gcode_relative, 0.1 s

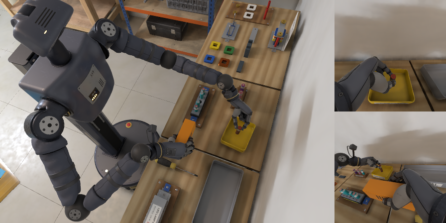R 504 -29 161, 4 74 -67, 100 -5 0, 41, tips 14 15 124, 21 71 125, 4 71 126, -13 72 122, -28 92 108. L 717 130 81, 5 -66 -75, -99 -13 5, 3, tips 16 -34 124, 16 -60 125, 7 -45 63, -10 -43 56, -22 -42 51. Base. Camera 668 -363 1080, -27 41 -87, 93 35 -12

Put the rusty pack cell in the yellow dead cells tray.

T1 G91 G1 X0.0 Y0.0 Z0.0 A0.0 B0.0 C0.0 S26.2
T2 G91 G1 X0.1 Y0.0 Z-5.3 A-0.2 B-0.1 C0.3 S0.0
